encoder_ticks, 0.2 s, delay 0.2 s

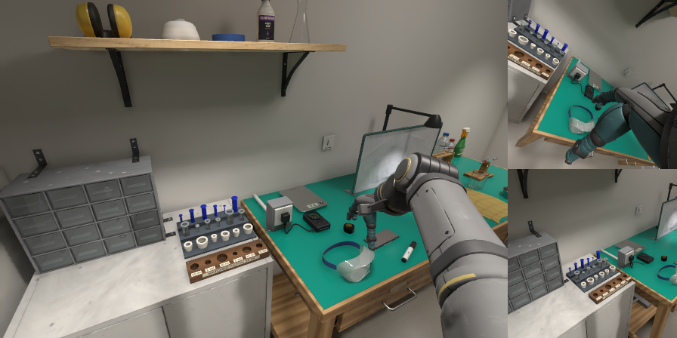R joints 17 -9 -5 94 14 60 -26, 442 -105 283, 0 0 -100, 100 0 0, 81, tips 13 -10 103, 20 89 104, 5 90 105. Torso joints 537. Base. Head -2 25. Camera 28 154 634, 90 -3 -42, -4 -100 0
2242,1951,1992,3123,2211,2730,1758,81,13,-10,103,20,89,104,5,90,105,537,0,0,2048,2023,2336

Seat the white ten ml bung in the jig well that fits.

2242,1951,1993,3123,2210,2730,1759,81,13,-10,103,20,89,104,5,90,105,537,58,24,2153,2023,2336
